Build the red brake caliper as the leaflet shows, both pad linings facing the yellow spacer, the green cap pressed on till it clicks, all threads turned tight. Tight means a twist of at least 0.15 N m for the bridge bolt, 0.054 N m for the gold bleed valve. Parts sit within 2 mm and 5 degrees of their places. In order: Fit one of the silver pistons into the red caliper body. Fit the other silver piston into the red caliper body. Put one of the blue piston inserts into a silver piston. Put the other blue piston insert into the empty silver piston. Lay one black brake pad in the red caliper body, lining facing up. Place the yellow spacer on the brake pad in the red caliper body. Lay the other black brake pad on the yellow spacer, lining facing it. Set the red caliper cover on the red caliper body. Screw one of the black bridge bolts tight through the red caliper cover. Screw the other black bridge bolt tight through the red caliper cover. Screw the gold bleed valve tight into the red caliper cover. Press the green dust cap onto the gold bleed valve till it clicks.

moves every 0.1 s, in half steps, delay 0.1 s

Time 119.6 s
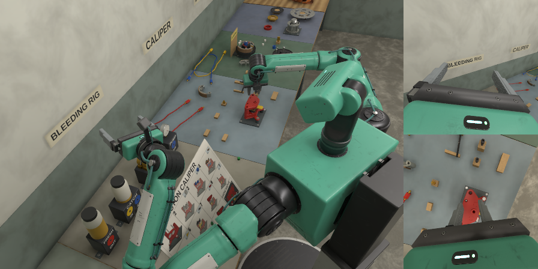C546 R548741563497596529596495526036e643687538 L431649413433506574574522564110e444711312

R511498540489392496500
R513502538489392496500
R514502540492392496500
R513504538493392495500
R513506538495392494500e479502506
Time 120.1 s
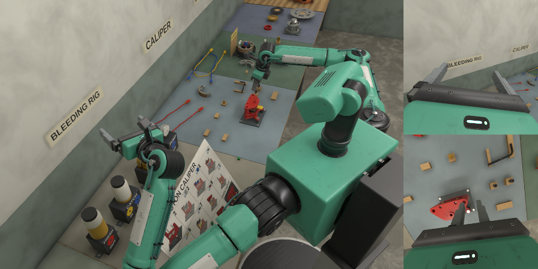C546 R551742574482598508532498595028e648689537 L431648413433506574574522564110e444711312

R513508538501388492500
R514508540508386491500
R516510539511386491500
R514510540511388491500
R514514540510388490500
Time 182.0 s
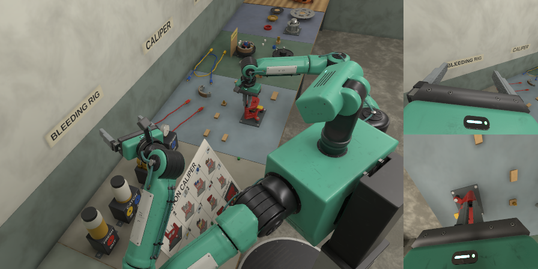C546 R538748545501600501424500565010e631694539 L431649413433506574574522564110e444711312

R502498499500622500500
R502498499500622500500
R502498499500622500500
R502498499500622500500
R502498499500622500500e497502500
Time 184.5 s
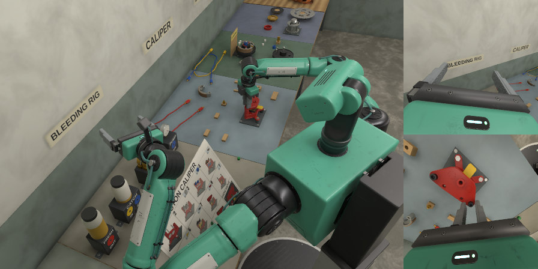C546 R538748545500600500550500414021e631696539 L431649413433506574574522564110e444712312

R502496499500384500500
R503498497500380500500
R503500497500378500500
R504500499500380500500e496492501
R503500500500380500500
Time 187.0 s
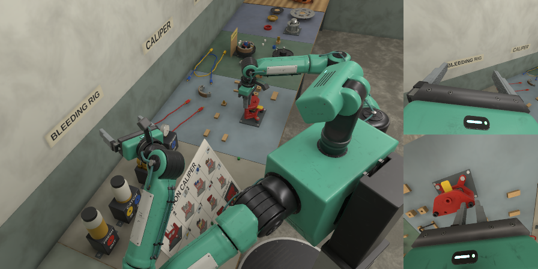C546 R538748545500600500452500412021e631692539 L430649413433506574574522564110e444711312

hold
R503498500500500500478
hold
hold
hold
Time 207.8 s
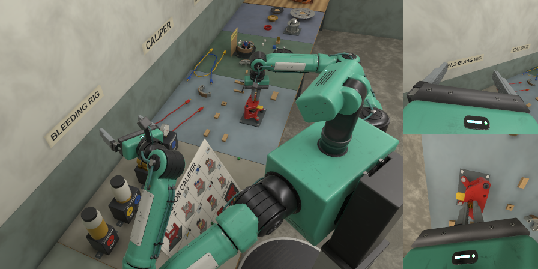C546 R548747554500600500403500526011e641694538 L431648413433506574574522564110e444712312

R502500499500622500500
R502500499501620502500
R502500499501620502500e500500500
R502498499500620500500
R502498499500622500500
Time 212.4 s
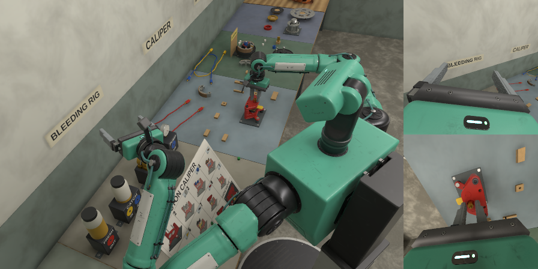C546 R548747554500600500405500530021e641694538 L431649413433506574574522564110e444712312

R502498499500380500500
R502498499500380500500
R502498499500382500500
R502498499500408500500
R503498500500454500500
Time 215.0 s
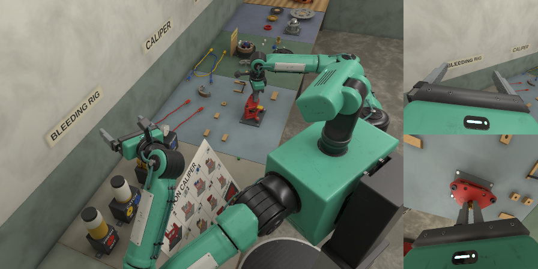C546 R548747553500600500511500599012e641694538 L431648413433506574574522564110e444712312

R502498499500622500500
R502498499500620500500
R502498499500620500500
R502498499500620500500
R503498500500620500500
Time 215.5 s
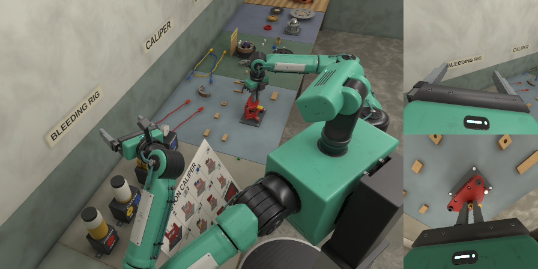C546 R548747553500600500594500534012e641696538 L431648413433506574574522564110e444712312

R503498500500620500500e496498501
R503498500500622500500
R503498500500622500500
R503498500500622500500
R503498500500622500500
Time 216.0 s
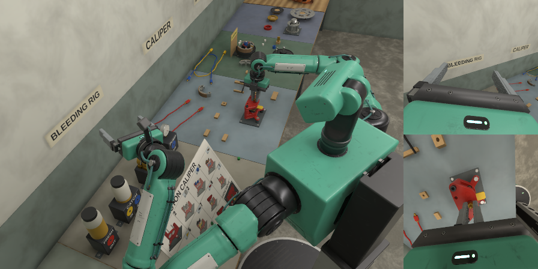C546 R548747553500600500573500431012e641696538 L430649413433506574574522564110e444712312

R503498500500596500500
R503498500500546500500
R503498500500512500500
hold
hold
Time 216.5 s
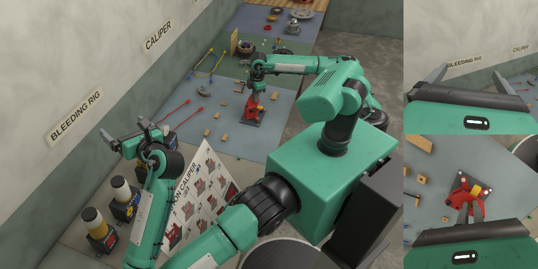C546 R548747553500600500527500404012e641697538 L430649413433506574574522564110e444712312

R503498500500500500510
hold
hold
hold
R503500497500474500500e496494501
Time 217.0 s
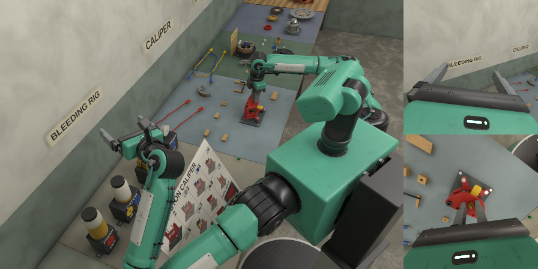C546 R548747554500600500526500404022e641697538 L431649413433506574574522564110e444712312

R503500497500426500500
R502498499500394500500
R502498499500384500500
R502498499500380500500
R502498499500380500500
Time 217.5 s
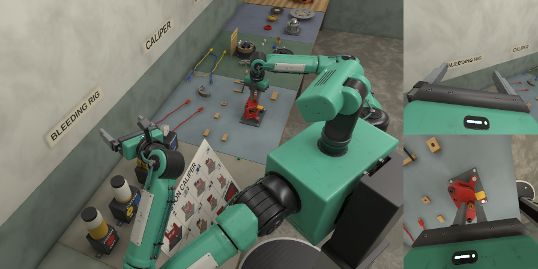C546 R548747553500600500591499459022e641696538 L431649413433506574574522564110e444712312

R502498499500380500500e498490501
R502498499500382500500
R502498499501380502500
R502498499501380502500
R503500500500380500500
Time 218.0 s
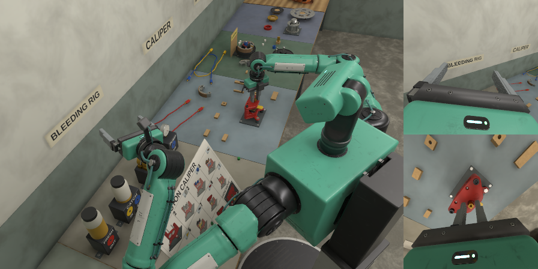C546 R548747553500600501578500563022e641695538 L430648413433506574574522564110e444711312

R502498499500382500500
R502498499500382500500
R502498499500382500500e500494500
R503500497500382500500
R503498497500380500500
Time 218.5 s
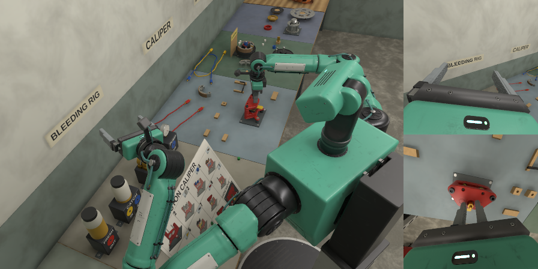C546 R548747553500600501481499598022e641694538 L431648413433506574574522564110e444712312

R503500497500380500500
R502498499500380500500
R503498500500382500500e496496501
R502498499500382500500
R502498499500382500500
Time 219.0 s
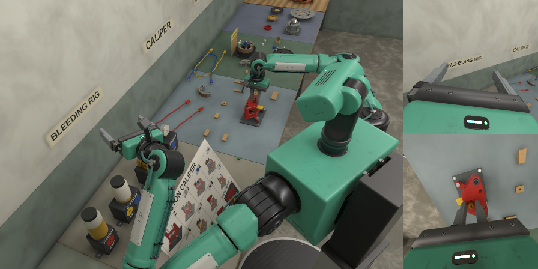C546 R548747553500600500404500528022e641694538 L431649413433506574574522564110e444712312

R502498499500382500500
R502498499500380500500e496494501
R502498499500380500500
R503498500500406500500
R503500500500454500500
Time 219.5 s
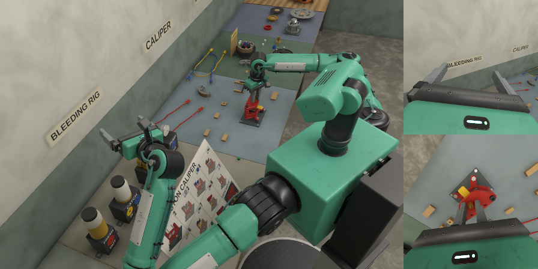C546 R548747553500600500426500432022e641693538 L431649413433506574574522564110e444712312

hold
R502498499
R502498499500500500500
hold
R502498499
R502498499500500500488
hold
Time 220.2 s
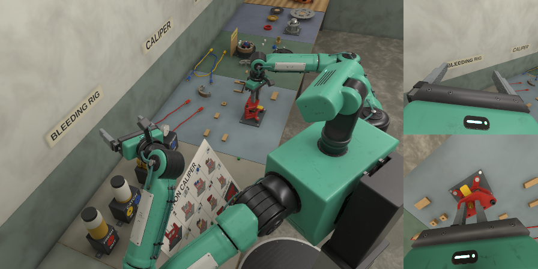C546 R548747553500600500430500429012e641693538 L431649413433506574574522564110e444712312

hold
R502498499500500500497
R502498499500500500497
R502498499500500500497
R502498499501526502497
R502498499500574500497
R502498499500606500497
R502498499500618500500e496496501
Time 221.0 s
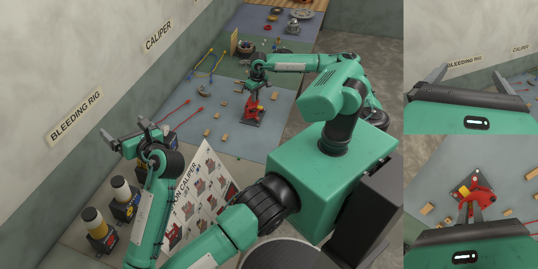C546 R548747553500600500410500457012e641693538 L431648413433506574574522564110e444712312

R502498499500620500500
R502498499500620500500
R502498499500620500500
R502498499500620500500
R502498499500620500500
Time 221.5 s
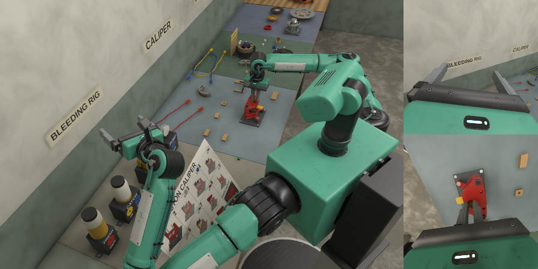C546 R548747553500600500420500560012e641694538 L431648413433506574574522564110e444712312

R502498499500620500500
R502498499500620500500
R502498499500618500500e500498500
R502498499500620500500
R502498499500620500500
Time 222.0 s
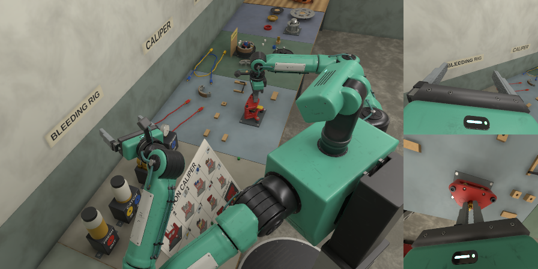C546 R548748553500600500517500599012e641694538 L431648413433506574574522564110e444712312

R502498499500620500500
R502498499500618500500
R502498499500618500500
R502498499500620500500e496496501
R502498499500620500500
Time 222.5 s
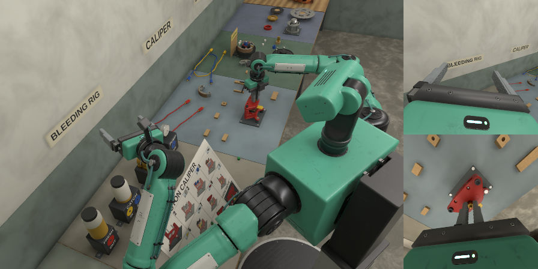C546 R548748553500600500595500530012e641695538 L431649413433506574574522564110e444712312

R502498499500620500500
R502498499500618500500
R502498499500618500500
R502498499500620500500
R502498499500620500500
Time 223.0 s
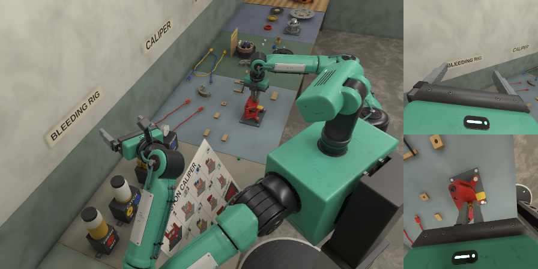C546 R548748553500600500571500429012e641696538 L431649413433506574574522564110e444712312

R502498499500594500500
R502498499500546500500
hold
R502498499498502501500
hold
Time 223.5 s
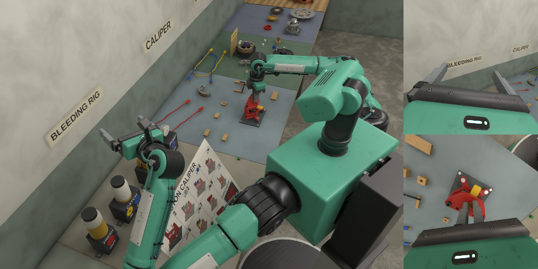C546 R548748553500600500525500403012e641697538 L431648413433506574574522564110e444712312

R502498499500500500500
R502498499500498500509
hold
R502498499500500500500
hold
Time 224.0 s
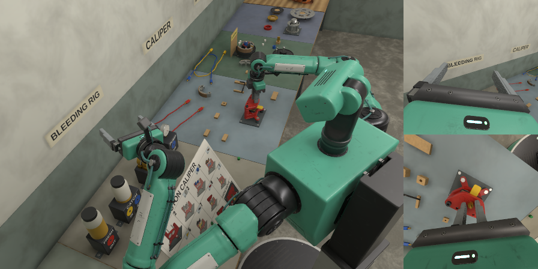C546 R548748553500600500525500403021e641697538 L431649413433506574574522564110e444712312

R503498500500476500500e498490501
R503498500500430500500
R503498497500398500500
R503500497500388500500
R502500499500386500500
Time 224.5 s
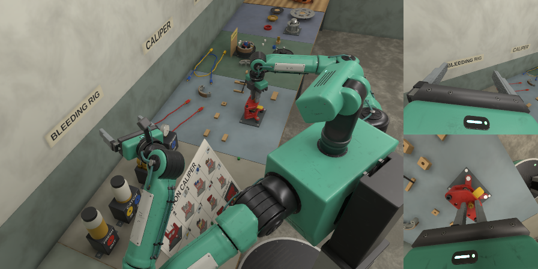C546 R548748553500600500570499429021e641696538 L431649413433506574574522564110e444712312

R502498499500386500500
R502498499501386502500
R503498500501386502500e500494500
R503498500500386500500
R502498499500386500500
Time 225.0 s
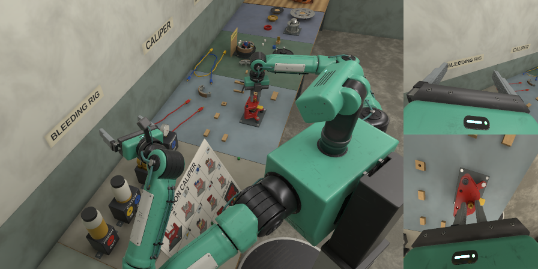C546 R548748553500600500597500525021e641695538 L431648413433506574574522564110e444712312

R502500499500384500500
R502498499500384500500
R502498499500386500500
R502498499498386501500e498490501
R502498499498386501500
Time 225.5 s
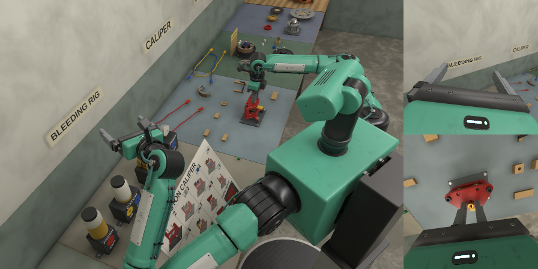C546 R548748553501600500526500596021e641694538 L431649413433506574574522564110e444712312

R503498500500386500500
R503498500501386502500
R502498499500386500500
R503498497500386500500
R502498499500386500500
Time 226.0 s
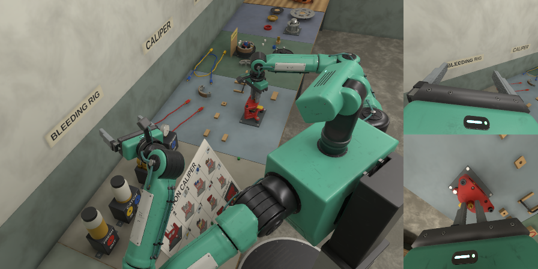C546 R548748553500600500430500571021e641694538 L431648413433506574574522564110e444712312

R503498500500410500500
R502498499500456500500
R502498499500488500500
hold
hold
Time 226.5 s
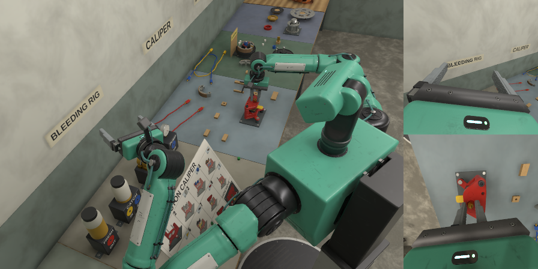C546 R548748553500600500404500527021e641694538 L431649413433506574574522564110e444712312

R503500497500502500489
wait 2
R502498499500500500497
R502498499500500500497
R502500499500500500497
R502500499500522500497e500496500
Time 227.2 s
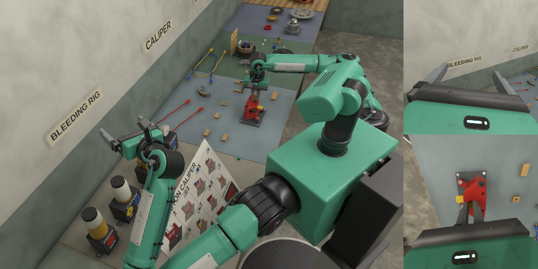C546 R548748553500600500404500528012e641694538 L431649413433506574574522564110e444712312

R502500499500564500497
R502500499500596500497
R502500499500608500500
R502500499500608500500
R502500499500606500500e500500500
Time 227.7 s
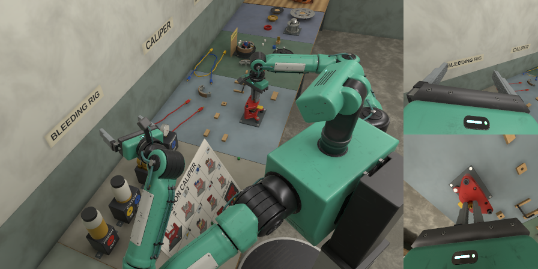C546 R548748553500600500453500588012e641694538 L431649413433506574574522564110e444712312

R502500499500606500500
R502500499500608500500
R502500499500608500500
R502500499500606500500
R502500499500608500500
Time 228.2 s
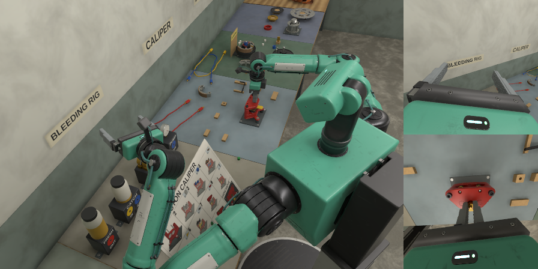C546 R548748553500600500538500593012e641695538 L431649413433506574574522564110e444712312

R502500499500608500500e500498500
R502500499500608500500
R502500499500608500500
R502500499500608500500
R502500499500606500500
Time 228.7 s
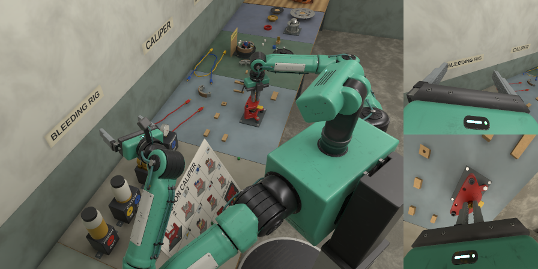C546 R548748553500600500600500509012e641695538 L431649413433506574574522564110e444712312

R502500499500584500500
R502498499500542500500
R502498499500512500504
hold
hold
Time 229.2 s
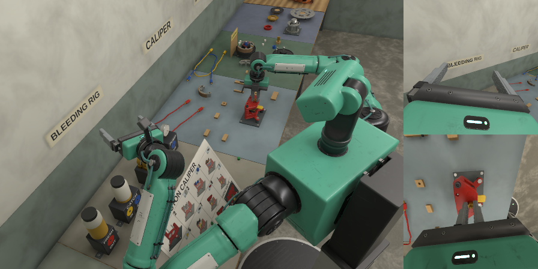C546 R548748553500600500596500472012e641696538 L431648413433506574574522564110e444712312

hold
hold
R502498499500500500510
R502498499500500500509
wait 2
R503490500
R503474500
